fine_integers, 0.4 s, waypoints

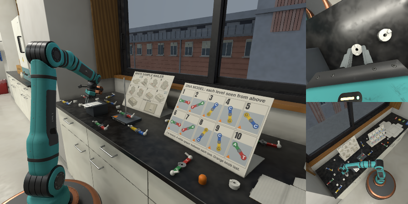R 426 494 820, -36 1 -93, 4 100 0, 29. Base. Camera 57 -864 1231, 58 76 -28, 80 -60 -1
42636,49424,81968,-574,-27726,-44,2883,0,0,0

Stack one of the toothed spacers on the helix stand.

43447,46466,89626,-2941,-27662,-543,2294,-7,-1,0
